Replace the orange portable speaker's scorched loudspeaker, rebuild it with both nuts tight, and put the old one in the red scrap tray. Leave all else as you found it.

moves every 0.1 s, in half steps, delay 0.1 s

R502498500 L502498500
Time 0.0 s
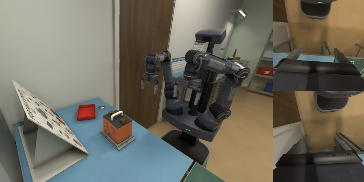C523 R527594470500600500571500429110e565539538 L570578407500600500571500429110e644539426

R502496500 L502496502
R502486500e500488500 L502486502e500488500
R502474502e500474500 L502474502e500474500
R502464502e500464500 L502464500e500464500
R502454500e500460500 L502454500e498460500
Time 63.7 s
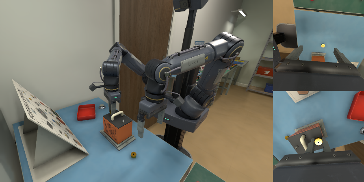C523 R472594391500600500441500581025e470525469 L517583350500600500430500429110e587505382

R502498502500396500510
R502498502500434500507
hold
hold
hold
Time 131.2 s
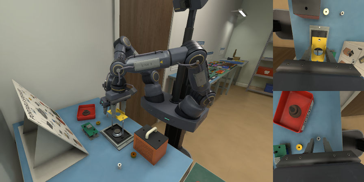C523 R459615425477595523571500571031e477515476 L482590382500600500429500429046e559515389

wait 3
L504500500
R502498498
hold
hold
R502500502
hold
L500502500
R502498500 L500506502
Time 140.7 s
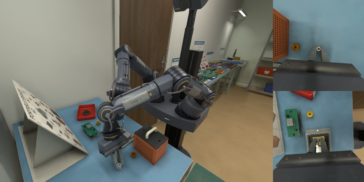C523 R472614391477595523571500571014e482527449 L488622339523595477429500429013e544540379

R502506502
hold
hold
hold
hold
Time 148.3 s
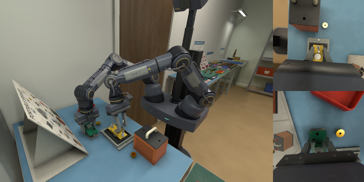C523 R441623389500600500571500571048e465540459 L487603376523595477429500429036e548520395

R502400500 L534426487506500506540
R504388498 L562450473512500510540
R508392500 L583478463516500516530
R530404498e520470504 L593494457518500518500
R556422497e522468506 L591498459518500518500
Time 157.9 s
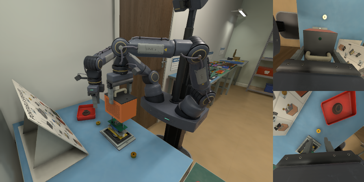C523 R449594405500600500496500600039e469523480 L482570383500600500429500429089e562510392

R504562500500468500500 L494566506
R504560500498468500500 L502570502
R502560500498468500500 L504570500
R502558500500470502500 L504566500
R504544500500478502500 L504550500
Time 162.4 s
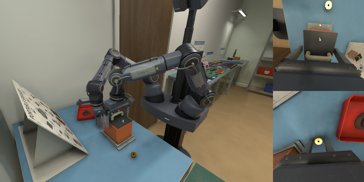C523 R449624405500600500457500590039e461536477 L480602384500600500429500429110e554518389

hold
R502498500500500500480
hold
hold
hold
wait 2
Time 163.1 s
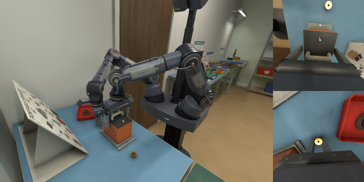C523 R449624405501600500457500590025e461536477 L480602384500600500429500429110e554518389

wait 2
L504478500
L504454500
L508426496
R502494502 L516410488500498500500
R502478502500496500500 L543432465500488500500
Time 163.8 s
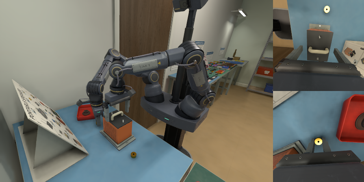C523 R449624405501600500457500590025e460536477 L481590383500600500430500429110e557515390

R502456500500492500500 L569464441500476500500
R502428498500488502500 L583488427500470500500
R504408498500484502500 L583496427500470500500
R502400500500482500500 L583498429500472500500
R504400500500482498500 L581500431500472500500
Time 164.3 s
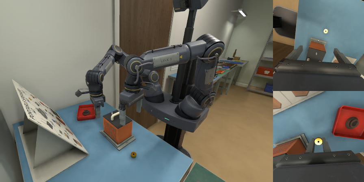C523 R449607405500600500447500585025e464530480 L500583366500600500448500415110e572508387

R512400496500480500500 L575500433500474500500
R522404490500478500500e516480494 L567498441500478500500
R530432484502474500500 L549498459500484500500
R534460481500468500500 L530500476500490500500
R540480477500466500500 L514500490
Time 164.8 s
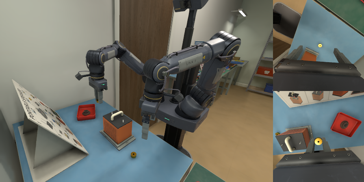C523 R455583402500600500428500569025e469523479 L517583350499600500467500406110e586504384

R546488475500466500500 L506498498
R552494473500466500500
R552498473500468500500
R548500473500470500500
R540498477500474500500
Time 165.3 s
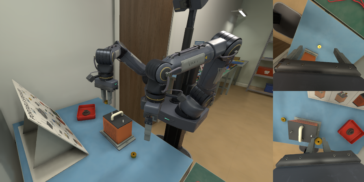C523 R466582395500600500411500546025e470523474 L517583350499600500467500406110e586504384

R530498484498482500500
R520498490498490500500
R510498496500494500500
hold
hold
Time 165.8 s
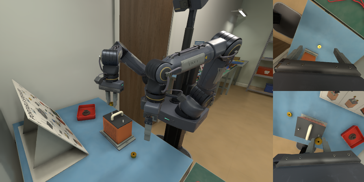C523 R472582391500600500406500534025e472524470 L517583350499600500467500406110e586504384

hold
hold
R502500502
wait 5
L500500502
hold
L500498502
hold
hold
hold
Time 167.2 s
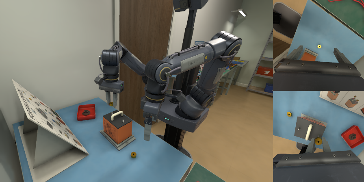C523 R472582391500600500406500534025e471524470 L517583350499600500467500406110e586504384

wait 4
R502518502
R502536502
R500538502
R500528502
R502514502
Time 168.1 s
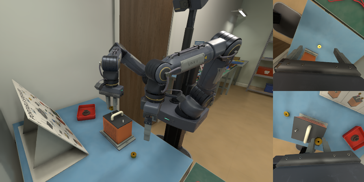C523 R472589391500600500406500534025e470525470 L517583350499600500467500406110e586504384

R502504502
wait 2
R502500502
R502504502
R500508502
R500508500e492512498
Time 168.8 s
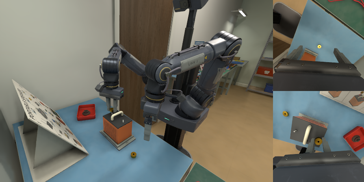C523 R472591391500600500406500534025e470526470 L517583350499600500467500406110e586504384

R502508500
R502508502
R502508502
R500508502
R500504502
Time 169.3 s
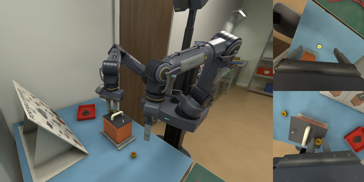C523 R472594391500600500406500534025e468528469 L517583350499600500467500406110e586504384

R502500500
hold
hold
R502500500500546500500
R502500500500592500500
R502500502500610500500
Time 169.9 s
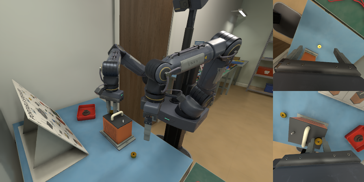C523 R472594391500600500411500546025e469527469 L517583350499600500467500406110e586504384

R502500502500610500500
R500500502500608500500
R500500502500606500500e514488494
R500500502500608500500
R500500502500610500500
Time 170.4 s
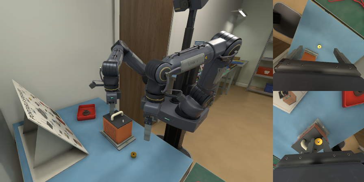C523 R472594391500600500492500600025e474521469 L517583350499600500467500406110e586504384

R500498502500608500500
R500498502500610500500
R502498502500608500500
R502498502500608500500
R502498502500608500500e514490492
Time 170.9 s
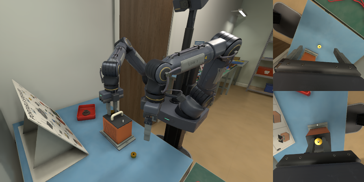C523 R472594391500600500582500557025e480516467 L517583350499600500467500406110e586505384

R502498502500608500500
R502498502500610500500
R502498502500610500500
R502498502500608500500
R502498502500608500500
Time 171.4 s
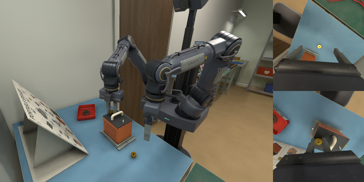C523 R472594391500600500592500460025e485513466 L517583350499600500467500406110e586504384

R502496502500608500500
R502496502500608500500
R502496502500608500500
R502496502500606500500
R502496502500608500500e516496490
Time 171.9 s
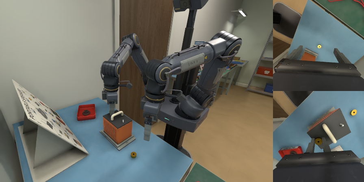C523 R472594391500600500514500401025e492509463 L517583350499600500467500406110e586504384

R502496500500610500500
R502496500500608500500
R502496502500608500500
R502496502498608500500
R502496502498608500500
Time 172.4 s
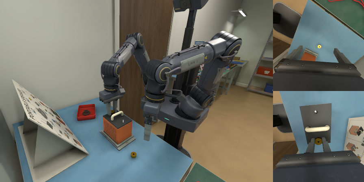C523 R472594391500600501423500437025e498508460 L517583350499600500467500406110e586504384

R502496500500610500500
R502496500500600500510
R502496502500564500507
hold
R500496502500504500500
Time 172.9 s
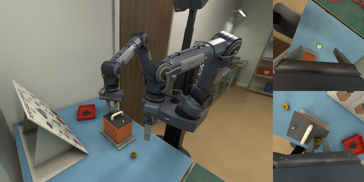C523 R472594391500600500402500519025e505506457 L517583350499600500467500406110e586504384

hold
hold
hold
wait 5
R500500504
hold
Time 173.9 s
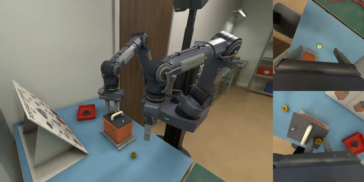C523 R472594391500600500402500521032e505506457 L517583350499600500467500406110e586504384

R500498502
hold
R502498502500492500500 L502498502500492500460
R502498502500454500500 L502498502500454500460
R500498502500412500500 L500500502500414500460
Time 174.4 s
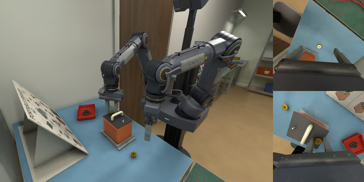C523 R472594392500600500400500506032e504506457 L517583350500600500482500402110e585504384

R500500502500394500500e466506513 L500498502500396500500
R500500502500390500500 L500498502500392500460
R500498502500390500500 L502498502500392500460
R502498502500388498500 L502500502500390500468
R502498502500390498500 L500500502500392500500
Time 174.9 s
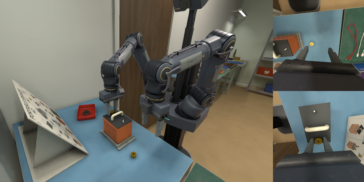C523 R472594392500600501443501418032e496508461 L517583350500600500573500432054e582502389

R500498502498390500500 L500498502500392500500
R500498502498390500500 L502498502500392500500
R502498502500392500500 L502498502500394500500
R502500500500390500500 L502498502500390500500
R502500500500390500500 L500498502500390500500
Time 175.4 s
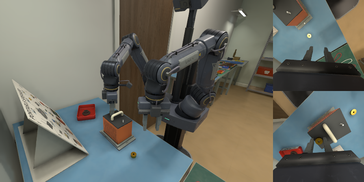C523 R472594392500600500541500409032e490510464 L517583350500600500596500527038e578501394

R500498502500388500500e472518508 L500500502500390500500
R500498502500388500500 L502500502500392500500
R502500502500388500500 L502498502498392500500
R502500502500392500500 L502498502498392500500
R502498502500392500500 L502498502500392500500
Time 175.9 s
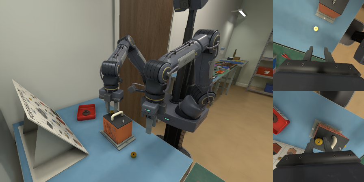C523 R472594392500600500600500491032e483514466 L517583350500600500526500597038e573501400

R502498500500390500500 L502498500500400500500
R502498502500388500500 L502498500500436500500
R500500502500390500500
R502500500498390500500e474522506
R502498500498392500500
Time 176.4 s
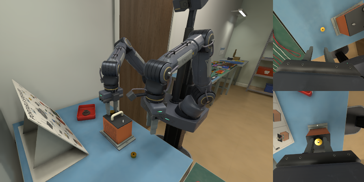C523 R472594392500600500566500575032e479517467 L517583350500600501478499598038e571501403

R502498502500390500500
R502498502500388500500
R502500502500388500500
R500500502500390502500
R502498500500388500500e478524502
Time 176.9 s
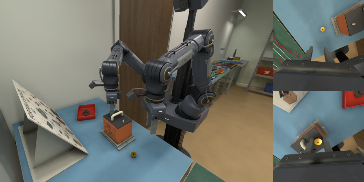C523 R472594392500600500459500591032e473523469 L517583350500600501479500598038e571501403

R502498502500390500500
R502500502498388500500
R502498500500396500500
R502498500500434500500
hold
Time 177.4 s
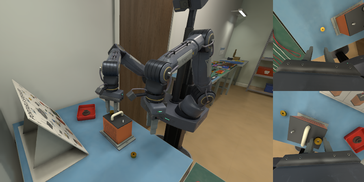C523 R472594392500600500404500527032e469527470 L517583350500600501479500598038e571501403

hold
R500498502500500500489
hold
hold
hold
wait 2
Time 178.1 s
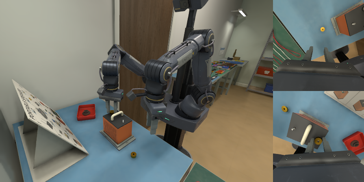C523 R472594392500600500403500523025e468528470 L517583350500600501479500598038e571501403

hold
hold
R502500502500546500500e502498498
R502500502500594500500
R502500502500610500500
R500500502500608500500
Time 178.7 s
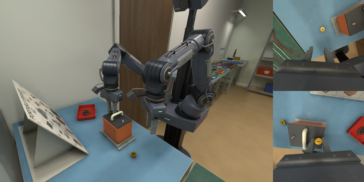C523 R472594392500600500422500563025e469526470 L517583350500600501479500598038e571501403

R500500502500610500500
R500500502500612500500
R500500502502610500500e514488494
R500500502502608500500
R502500502500610500500
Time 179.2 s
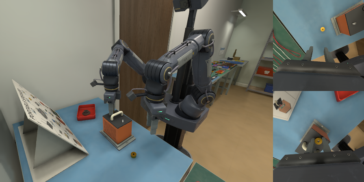C523 R472594391500600500525500597025e475520468 L517583350500600501479500598038e571501403

R502500502500610500500
R502500502502612500500
R502500502502610500500
R502500504500608500500
R502500504500608500500e516490494
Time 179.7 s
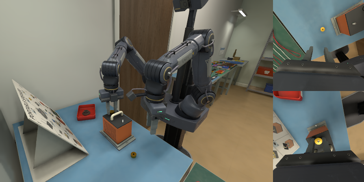C523 R472594391500600500593500537025e480516467 L517583350500600501479500598038e571501403

R502500504500610500500
R502500502500608500500
R502500502500612500500
R504500502500612498500
R504500502500612498500
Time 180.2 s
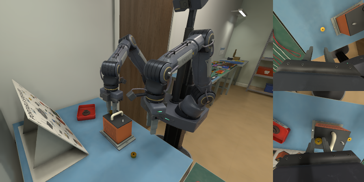C523 R472594392500600500579500438025e486512465 L517583350500600501479500598038e571501403

R504500502500610500500
R504500502500608500500
R504500502500612500500e516496488
R504500500500612500500
R504500500500610498500
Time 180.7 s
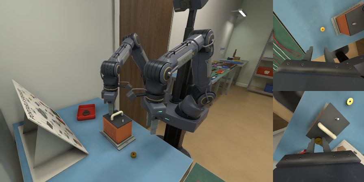C523 R472594392500600500475500403025e493509463 L517583350500600501479500598038e571501403

R504500500500608500500
R504500500500612500500
R504500500500612500500
R502500500500610500500
R502500500500610500500
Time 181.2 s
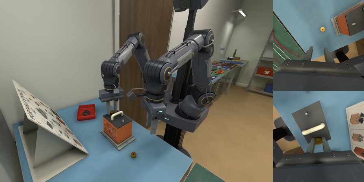C523 R472594392500600500408500462025e499507460 L517583350500600501479500598038e571501403

R502500500500604500510
R502500500500564500507
R502500500500522500500
hold
hold
